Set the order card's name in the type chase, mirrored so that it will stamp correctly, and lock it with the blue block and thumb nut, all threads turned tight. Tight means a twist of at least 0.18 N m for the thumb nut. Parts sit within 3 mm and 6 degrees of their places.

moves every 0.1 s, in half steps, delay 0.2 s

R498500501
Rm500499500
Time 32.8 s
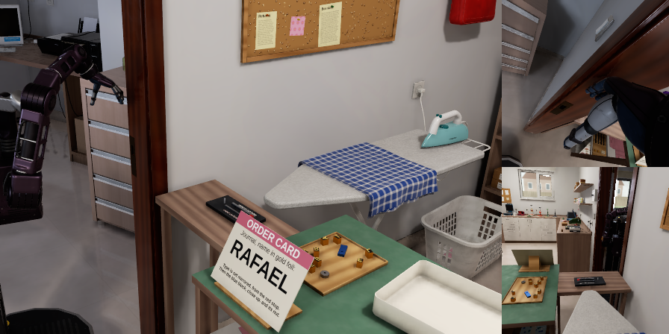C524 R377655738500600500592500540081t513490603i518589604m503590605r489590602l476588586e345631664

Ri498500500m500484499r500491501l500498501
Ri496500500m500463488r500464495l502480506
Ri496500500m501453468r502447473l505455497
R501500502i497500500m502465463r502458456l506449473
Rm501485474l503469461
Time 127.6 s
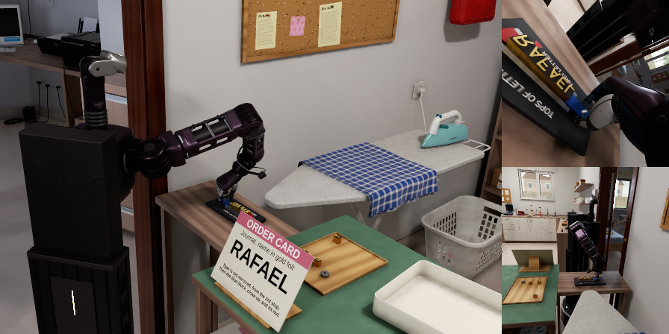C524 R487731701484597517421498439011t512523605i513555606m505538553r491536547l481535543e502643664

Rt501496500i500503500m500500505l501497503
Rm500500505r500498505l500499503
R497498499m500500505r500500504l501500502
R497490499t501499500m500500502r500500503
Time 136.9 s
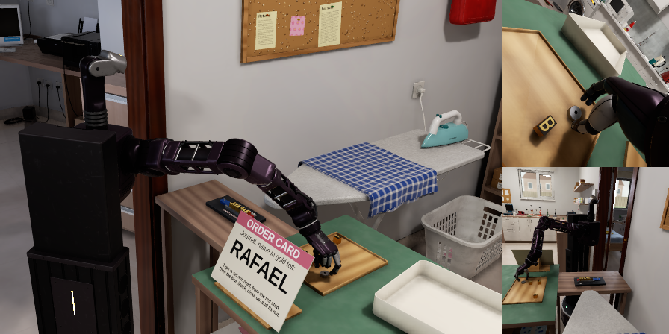C524 R564730595500600500581500441038t513514605i519565605m505565605r492534556l482533550e498642586

hold
R499506503
R500514504500502500500
R500516504
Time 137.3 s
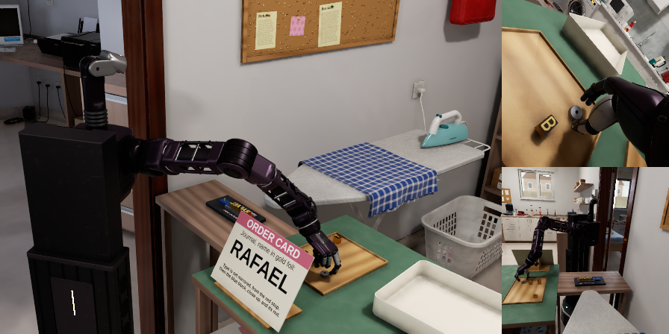C524 R564730596500600500581500441038t513514605i519565605m505565605r492534556l482533550e498642586

R499514503t500507500i500495500m500496500
R498510501
R498506501t500506500i500495500m500496500
R499502503t500506500i500495500m500496501
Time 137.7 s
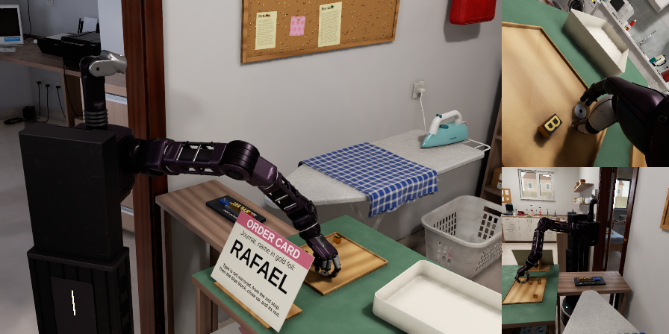C524 R564733596500600500580500440030t513519605i519561605m505562605r492534556l482533550e499644587

Rt500505500i500495500m500496501
Rt500505500i500495500m500495500
Rt500500499i501500500m500494500
Rt500503499i500498499m500498499
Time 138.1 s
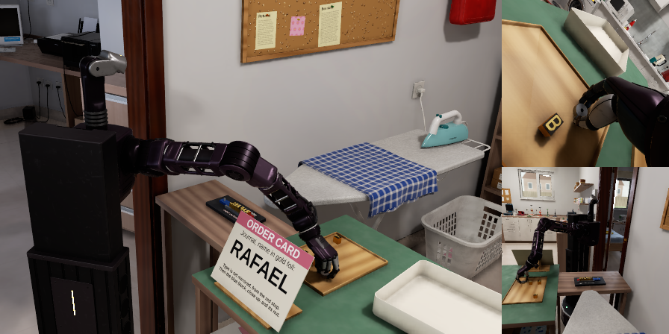C524 R564734596500600500580500440022t513523605i520557606m505557606r492534556l482533550e499644587

Rt501510498i499496499m500497499r500500499l500500499
Rt501515497i499494499m500496498r500500497l500500498
R498488501t501513497l501500498
R498468501m500495498l501500498
R496444508501494497500i499493498m500494498r500500498l501500498
R493426522502482493500r500500498
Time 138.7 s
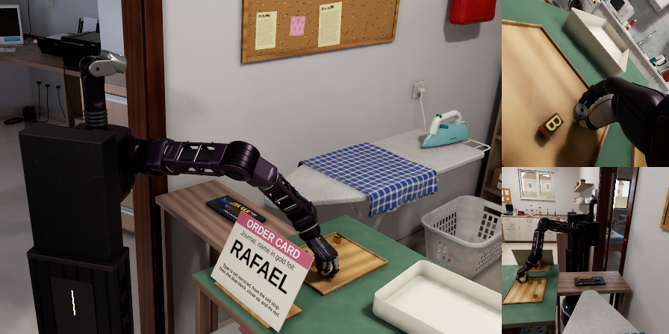C524 R564733596500600500580500440020t513524605i520557606m505557606r492534553l482533549e499643587

R489426538500464489500
R484442555501448485500t501512496r500500498l500500498
R482458566500438483500t501514496i499493498m500493497r500500498
R479470570498436482500t501515495i499492498r500500498l500500498
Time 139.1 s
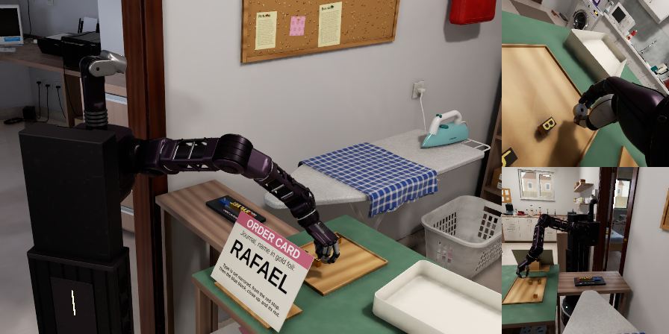C524 R563720601505600501589496454020t513524605i520556605m505557606r492533551l483533547e492635582

R477478570496436482500t501516495r500501498l500501498
R474482569494436483500
R472486568493436486500
R470486569491434486500r500501499l500501499
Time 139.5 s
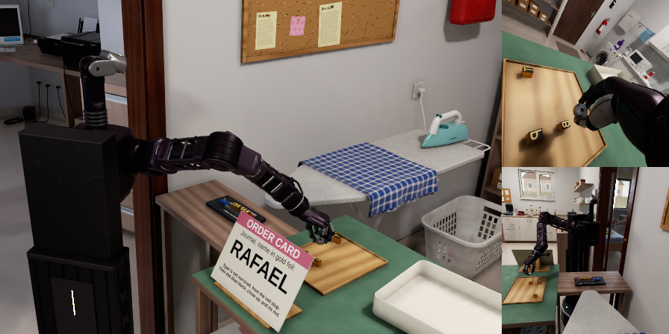C524 R559714614516599503599484495020t512524605i520556605m505557605r492534549l482534544e487635577

R470488569491434486500
R468490569489434487500
R466492568487436488500
R463494567485436488500r499501499
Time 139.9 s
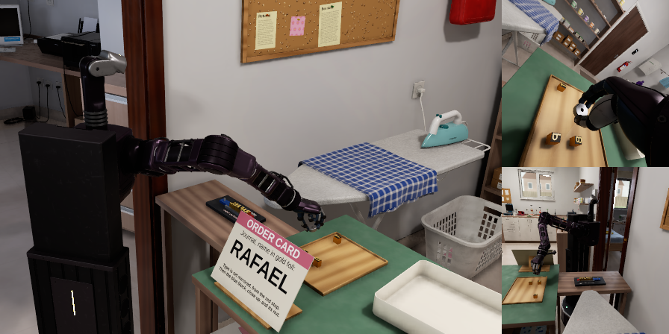C524 R554711627524597506589476539020t512524605i520556605m505557605r492535548l482535543e485635575

R463494567483436489500
R461494568482436492500
R459496567482436492500
R456496565483436494500
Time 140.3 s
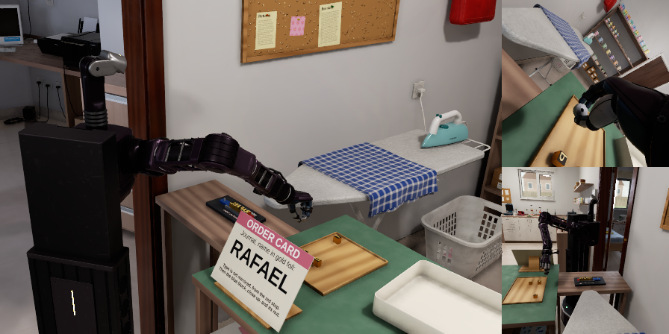C524 R547710640529596507561476576020t512524605i520556605m505557605r491536547l482535543e488633578

R454498566481436494500
R452498567480438497500
R450500566480438497500
R449500564480436499500
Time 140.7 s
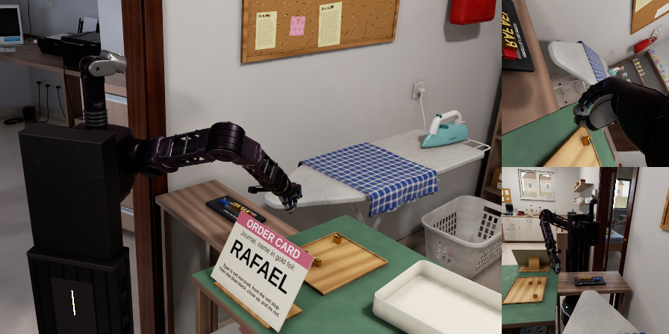C524 R539710652530595507522486597020t512524605i520556605m505557605r491536547l482535543e492627588

R446502562481436501500
R446502562481436501500
R444502563482436502500
R442504562482436502500
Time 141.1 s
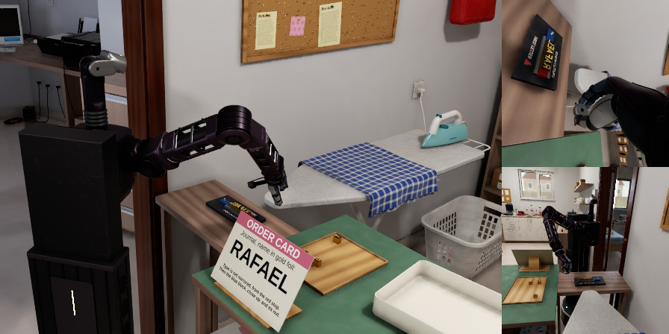C524 R529710665528596507479499598020t512524605i520556605m505557605r491536547l482535543e497621602

R439504561482436504500t503515495i499491497
R437506560483438506500
R437506560484438508500e521518573
R434510558485436510500
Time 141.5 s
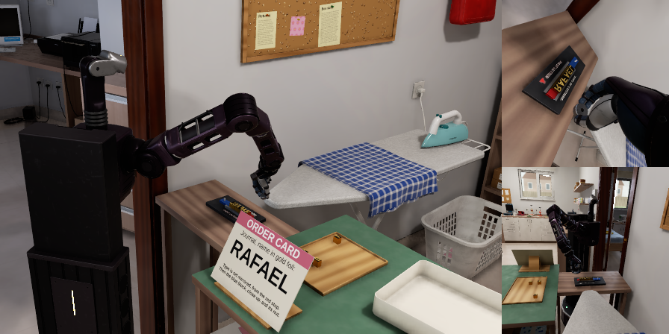C524 R517711676523597506439510579020t513524604i521556605m505556605r491536547l482535543e500619618

R434512558485436512500
R432514557488436513500
R432516557490438512500
R434518552492440514500
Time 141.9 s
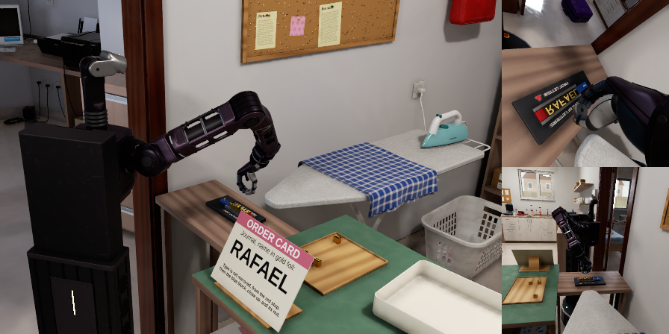C524 R504713688515599503411512544020t513524604i521556605m505556605r491536547l482535543e504625634

R436522547495446515500
R442526540495452515500
R456528531498464511500
R470532522498474507500
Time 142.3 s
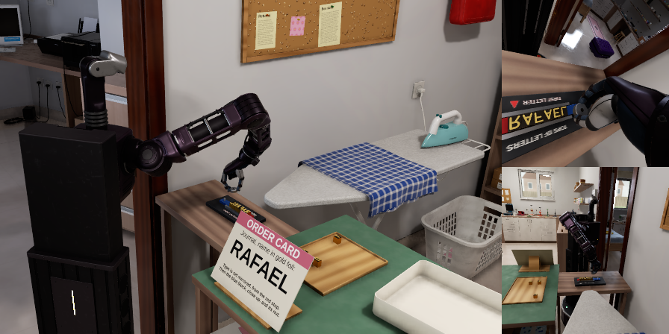C524 R491718697505600501400504506019t513524604i521556605m505556605r491536547l482535543e504631651

R481526511500486504500
hold
hold
hold
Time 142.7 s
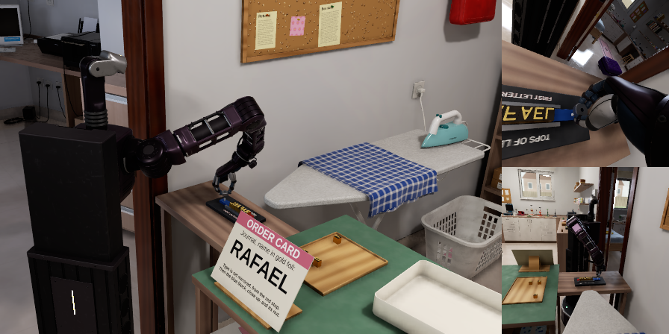C524 R486723702499600499401499489020t513524604i521556605m505556605r491536547l482535543e503636659

hold
hold
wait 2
R499500496
hold
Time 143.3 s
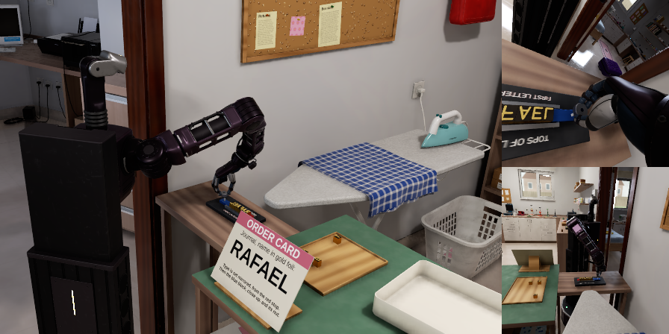C524 R486723701499600500401499490020t513524604i521556605m505556605r491536547l482535543e503636658

hold
hold
R498506501
R501512502501500497500
R501514502t501516496
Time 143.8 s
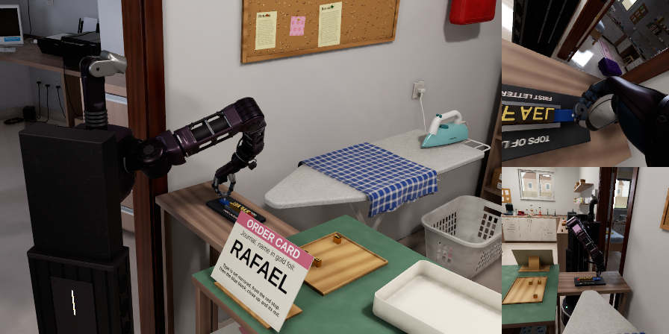C524 R486723701499600500401499490020t513524604i521556605m505556605r491536547l482535543e503636658

R499510503
R498508501
R497508499
R497506499
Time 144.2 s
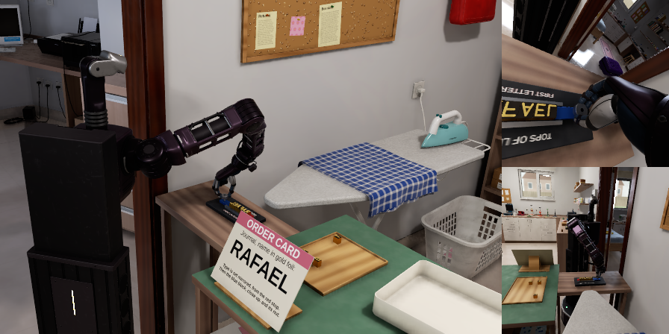C524 R486726702500600500401500490020t513524605i521556605m505556605r491536547l482535543e503638659

hold
R497502499
R497502499
hold
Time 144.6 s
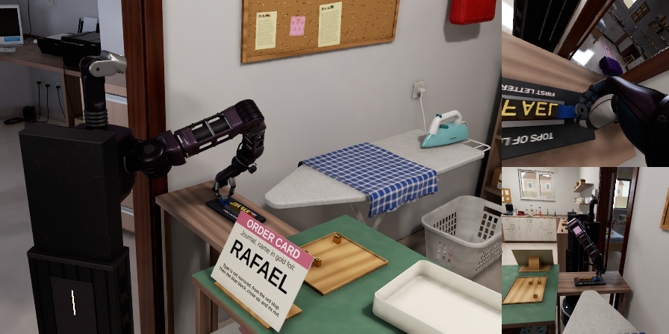C524 R486727702500600500401500490020t513524605i521556605m505556605r491536547l482535543e503638660

hold
R497502499500516500500
R498500501500538500500
R498500501500570500500
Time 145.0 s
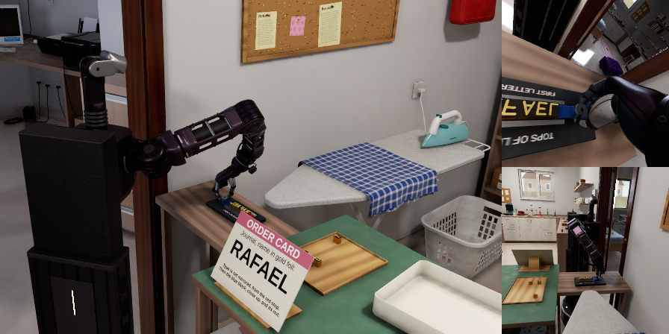C524 R486728701501600500400501492020t513524605i521556605m506556605r491536547l482535543e503638659

R498500501502594499500
R497500499502610499500
R496500501503612501500
R496500501501614502500
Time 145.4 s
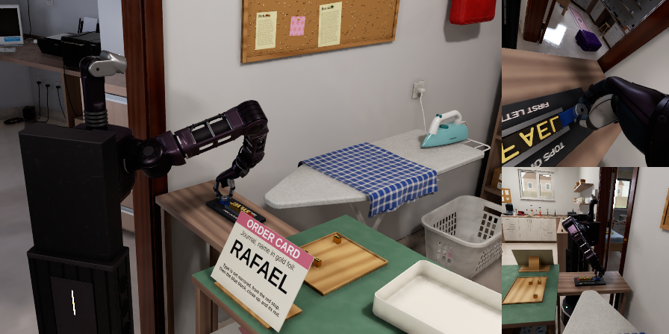C524 R486728701501600500412501548020t512524605i521556605m506556605r491536547l482535543e506635648

R497500503500612500500
R499500503500612500500
R499500503500612500500t504517495i498493499m499495499
R499500503500612500500
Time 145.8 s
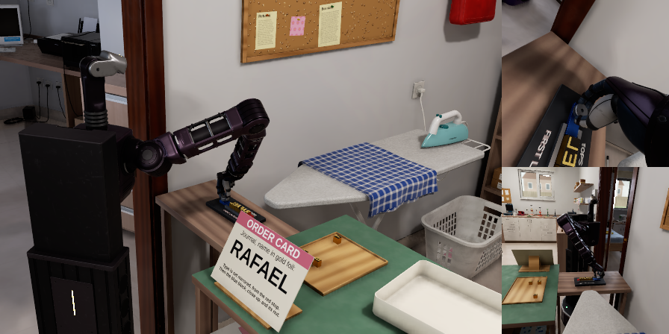C524 R486728701500600500470500595020t512523605i521555605m506555605r491536547l482535543e506631641

R499500503499612498500e506526523
R499500503499612498500e498524552
R500500504501612497500
R500500504501612497500e473508595
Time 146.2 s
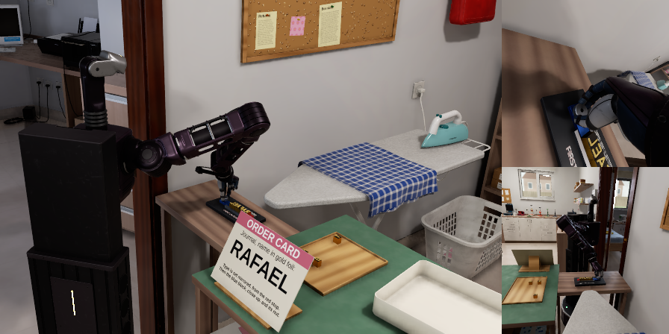C524 R486728701499600499544501590020t513524605i520556606m505556605r491536547l482535543e507635645

R499500503501612497500e450488612
R500500504500612500500
R499500503500608500500t501513496i499494498m500496499e442484590
R499500503500588500500t500505499i500498500m500499500
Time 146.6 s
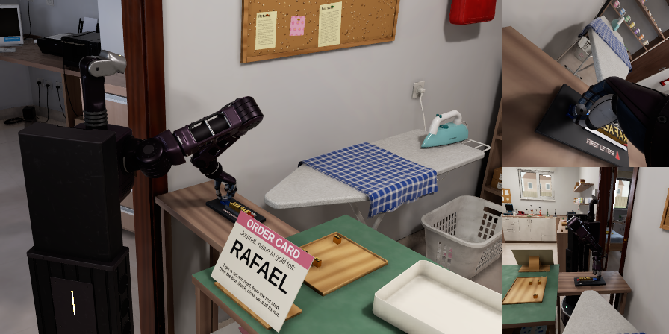C524 R486728701499600500594501535020t514523605i520555606m505555605r491536547l482535543e500635663

R499500503499556498500t500499500i500501500m500501500
R499500503500514500500t501497500i500504500m500504500
R500500500500476500500t501496500i500506500m500505500
R498498501500430500500t501493499i500507500m500506500r500500503l500500502
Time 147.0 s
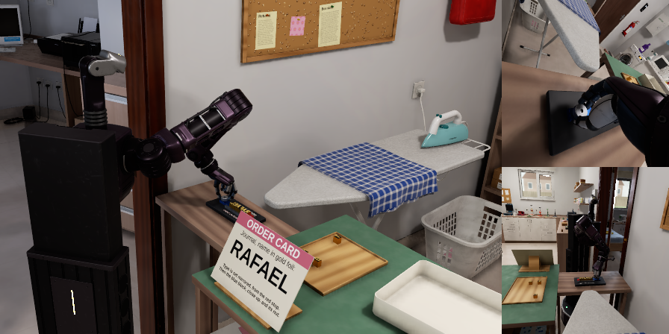C524 R486728701500600500600500494024t513520605i520557606m505557606r491536547l482535543e494634672

R498498501500398500500t500494499i500504500r500499503l500499503e527486445
R496498500500382500500t499497500r500498506l501498505
R496498500500378500500t499500500m501501500r500500504l500499503e541490410
R496498500500378500500t499502500r500500503l500500502
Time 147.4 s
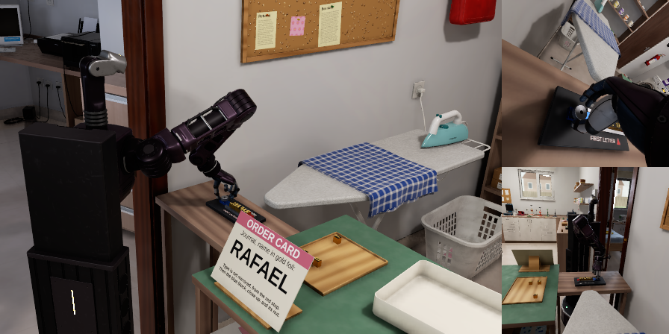C524 R487728702500600499586501550036t513514605i520563606m505562606r491534551l482534546e499632662

R497500499500378500500r500500502l500500501e527492411
R498500501500376500500t500501500l501499502
R498500501500376500500
R498498501500376500500r500500501
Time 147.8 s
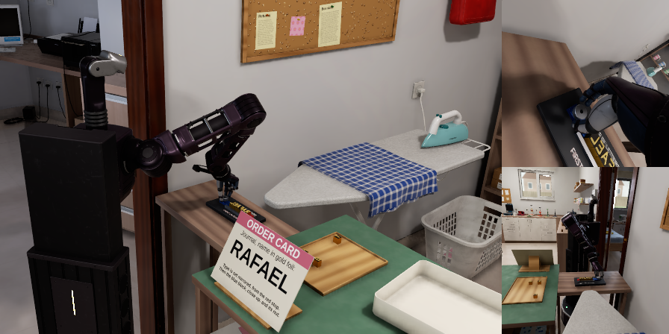C524 R486728702500600499521501598035t512516605i520563606m506563606r491534554l482533549e504630646

R499500498500376500500
R500500500500378500500
R500500500498378501500e514544516
R500500500498380501500
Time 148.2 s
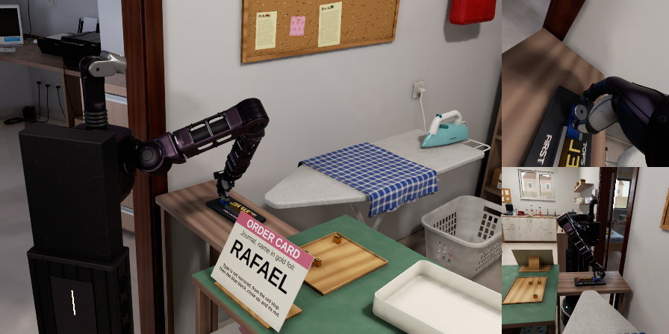C524 R486728702501600500441500581035t512516605i520563606m506563606r491534555l482532550e507633642

R502500499498378501500
R500500500500378500500
R496498501500378500500
R496498500498378501500
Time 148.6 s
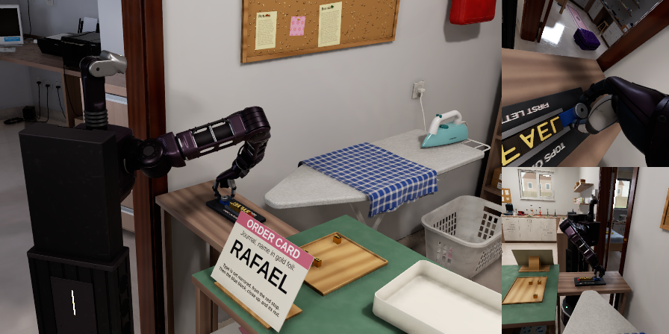C524 R487728701501600501401501511035t512516605i520563606m506563606r491534555l482532550e507641652

R496498500498384501500t500505500i500494500m500494500
R497500499498408501500
R497500499499438498500t500505500i500494500m500494500
R497498499499468498500t500501499i499498499m500499499
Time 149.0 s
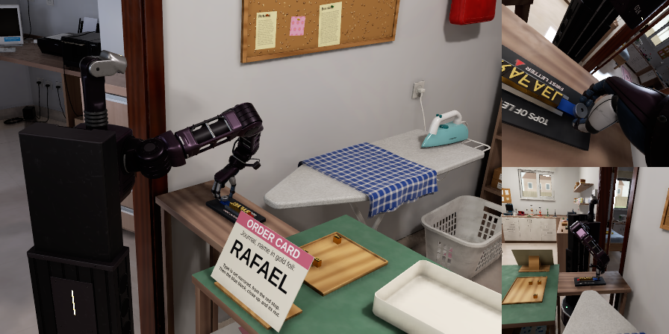C524 R486728702499600500420500440027t513519605i520559606m506559606r491534555l482532550e500642667

Rt500505499i499496499m500497499
Rt501510498i499494499m500495498r500500498l500501498
Rt501514496i499492498m499493497l501500498
Ri499492498r500500498l501500498
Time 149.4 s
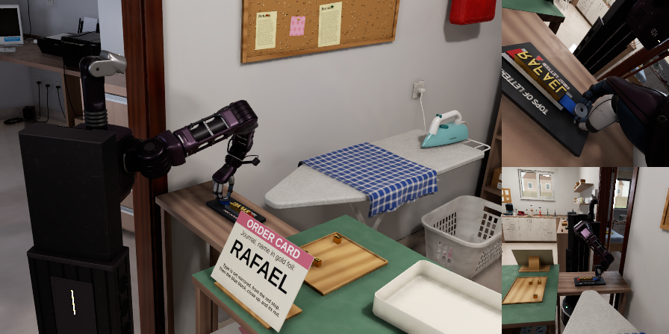C524 R486728702500600500430500429021t512523604i520557606m506557605r491534554l482533549e498642670

R499498498500510500500t502513497i499491498m500492498r500500498l501500498
R499498498500526500500t501508498i499493498m500495499r500500498
R499498498502554499500r500500498l500500498
R499500498502586499500t502510498i499493498m500494498r500500498l500500498
R499498498502612499500t503511497r500500498
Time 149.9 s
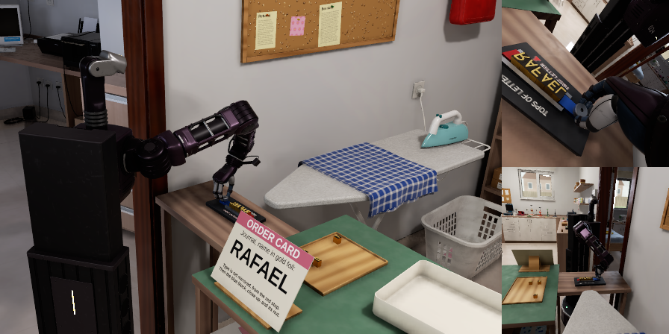C524 R486728702500600500422500437021t512523604i520556605m505556605r492534552l483533546e500642667

R499498498500622500500t503513497i499492498m500493498r500500498l500501498
R497498499500624500500t503512497r500501498
R497498499501624502500
R497498499503624501500t503511497i499493498m500494498r500501499l500501499
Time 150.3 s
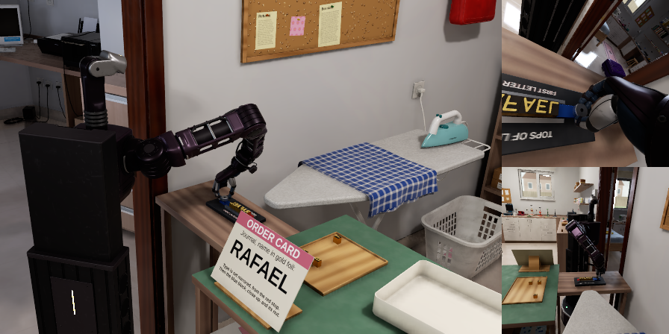C524 R486728701501600500400501505020t512523604i520556605m505556605r492534549l482533544e507640652

R497498499503624501500t502510497m500495498r500501499
R496498500500622500500t502509498i499494499
R497498499500624500500t502509498i499495499m499496499
R497498499500624500500t503510498i499495499r500501499
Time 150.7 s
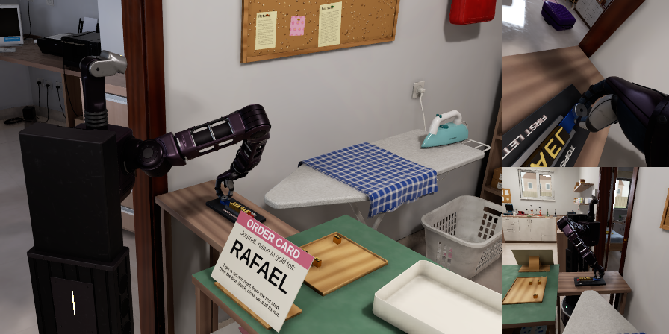C524 R486728702500600500437500577021t512522604i520556605m506555605r492535548l482535543e507633641

R497498499500624500500e485482533
R498498501500624500500
R498498501499624498500t503508499i499496499m500497499e481502571
R498498501499624498500t503507499i499497499m501498499e476510584
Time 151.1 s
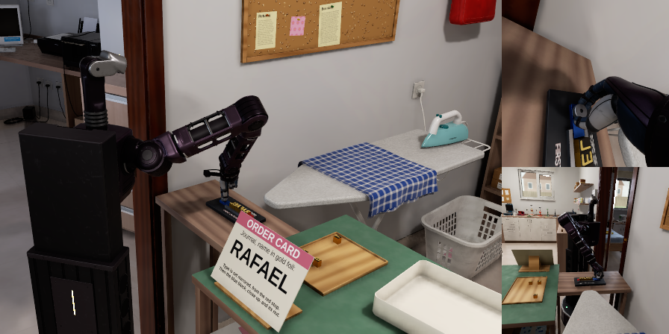C524 R486728701499600500515501599021t512522604i520555606m505555605r492536547l482535543e504629647

R498498501499622498500t502506499m501499499r500499501l500500501
R498498501499622498500t502505499i500498500r500499502l500500502
R497498499499622498500t502504499m500500499r500499503
R496498500499606498500t501502500i500499500m499500500r500500501
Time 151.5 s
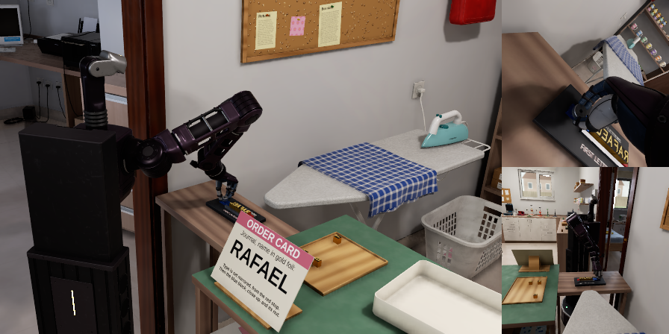C524 R487728701499600500583501556022t513521605i519555605m506555605r492536548l482535543e499632663

R496498501500580500500t500501500i500500499m500500501r500500499l500500499
R496500501500548500500t500498500i499502499m500502500
R497500499t500496500i499505500m500504500
Rt500494500i500508501m500507500r500500501l500500501
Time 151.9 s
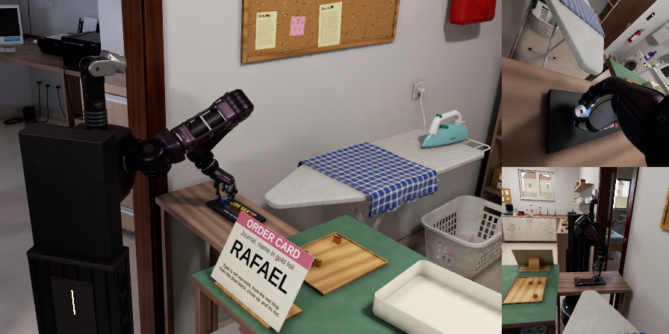C524 R486728702499600500600501494023t512520605i520555605m505556606r492535549l482535544e494634671

Rt500497500i500506500
Ri501503500m500503500r500499505l501499504
R497498499500498500500l501499504
R497500499500484500500l500500503
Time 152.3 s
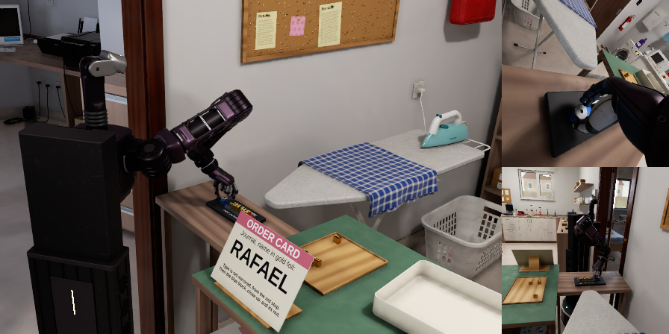C524 R486728701499600500599501489035t512515605i519563605m505563605r492535549l481534545e494634672

R497500497500464500500r500500502l500500501
R497500497500430500500l500500501
R497498499500400500500r500500502
R497498499502382499500t500501500l500500501e539490422
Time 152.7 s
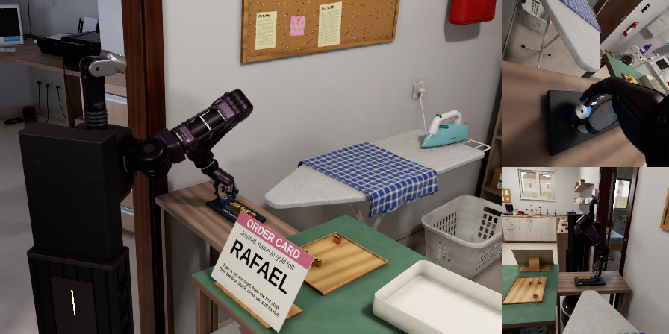C524 R486728701499600499600501505035t512515605i520563606m505563605r492534554l482534548e496634669

R497498499502378499500
R497500499500378500500l500499501e537490403
R497500499500378500500
R497500499500378500500e516490428
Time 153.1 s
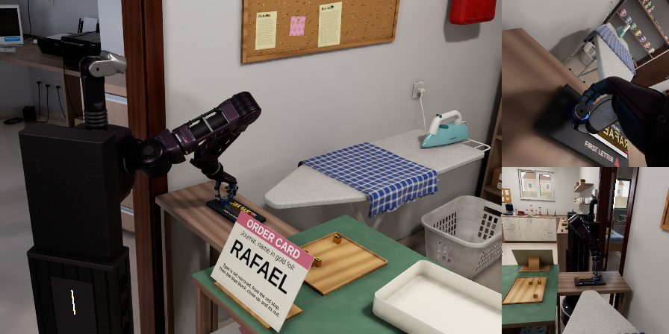C524 R486728701500600500566501575035t512516605i520563606m505563605r492534555l482534549e503632653

R497498499500376500500
R500498500500378500500
R500500500500378500500
R500500500500378500500
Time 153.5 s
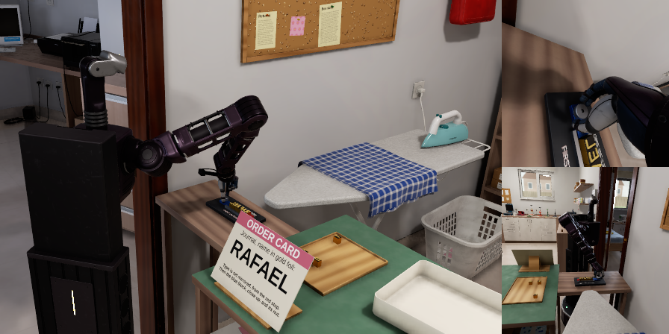C524 R486728701500600500490500599034t512516605i520563606m505563605r492534555l482533550e506631642

R500500500500378500500
R500498500498376501500
R500500500497378499500
R498498501498380501500
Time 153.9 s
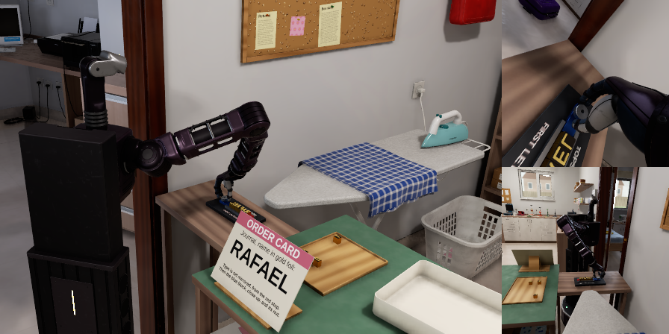C524 R486728701501600501419500559034t512516605i520563606m505563605r492534555l482533550e508637645

R496500501498380501500
R496498501500378500500
R496500500500382500500t500506500i500494500m500495500
R497498499498408501500
